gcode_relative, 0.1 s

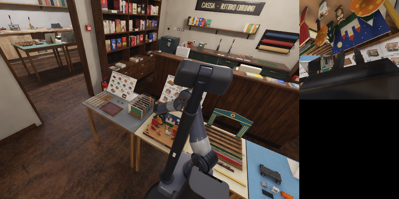R 397 339 211, 68 -26 -68, 37 93 2, 30. Base. Camera -453 137 972, 73 36 -58, 49 -87 9

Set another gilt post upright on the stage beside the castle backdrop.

G91 G1 X-3.9 Y-24.3 Z-4.2 A0.1 B0.2 C-3.0 S29.7
